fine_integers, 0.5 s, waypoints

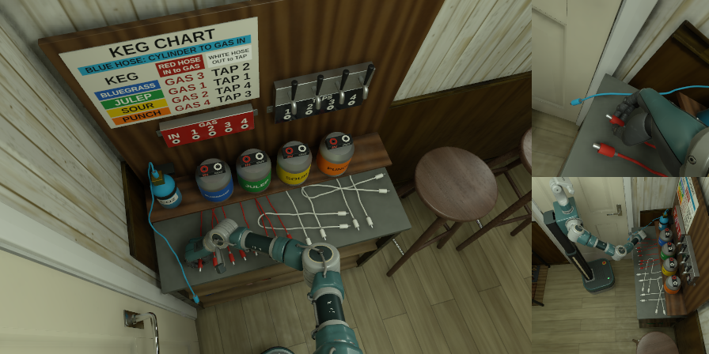R 556 -24 791, -11 6 -99, 39 92 1, 10, tips 16 36 123, 23 62 125, 6 61 124, -10 43 56, -22 42 51. Base. Camera 215 -93 2057, 37 -21 -91, -49 -87 0
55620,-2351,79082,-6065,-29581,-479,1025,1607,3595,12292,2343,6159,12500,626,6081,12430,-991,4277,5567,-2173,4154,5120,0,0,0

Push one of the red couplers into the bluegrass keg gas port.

55638,-2321,79695,-6052,-29562,-470,0,1717,5020,11822,2268,5375,12270,589,5282,12125,-1003,4291,5545,-2136,4153,5123,14,-14,3
